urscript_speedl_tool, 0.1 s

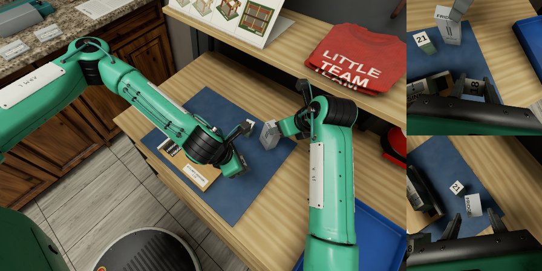R 222 535 353, -17 89 42, 93 0 37, 58. L 94 567 249, 55 82 14, 30 -4 -95, 37. Base. Camera 691, -4 85 53, 100 5 0

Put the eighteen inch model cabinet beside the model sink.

speedl(in_tool([0.000, 0.000, 0.000, 0.00, 0.00, 0.00]), a=5) # right
rq_move(120) # right
speedl(in_tool([0.007, -0.044, -0.007, -0.41, -0.06, 0.49]), a=5) # left
rq_move(194) # left
set_base([0.000, 0.000, 0.00])
